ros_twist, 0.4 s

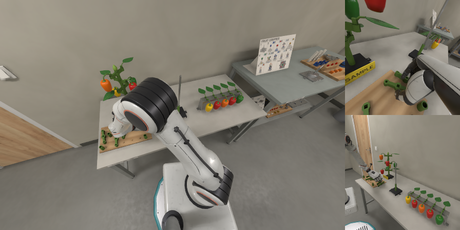R 509 333 54, 30 16 -94, 53 -85 3, 24, tips 21 35 176, 21 100 178, 9 62 106, -14 57 94, -30 56 84. Base. Camera 15 151 801, 60 -6 -80, -9 -100 0

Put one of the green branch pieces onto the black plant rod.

twist: {linear: {x: 0.007, y: 0.006, z: -0.048}, angular: {x: 0.00, y: 0.01, z: 0.12}}
gripper: {position: 0.024}
thumb: {thumb_x: 0.000, thumb_y: 0.000, thumb_z: 0.000}
index: {index_x: 0.000, index_y: 0.000, index_z: 0.000}
middle: {middle_x: 0.000, middle_y: 0.000, middle_z: 0.000}
ring: {ring_x: 0.000, ring_y: 0.000, ring_z: 0.000}
little: {little_x: 0.000, little_y: 0.000, little_z: 0.000}
cmd_vel: {linear: {x: 0.000, y: 0.000}, angular: {z: 0.000}}
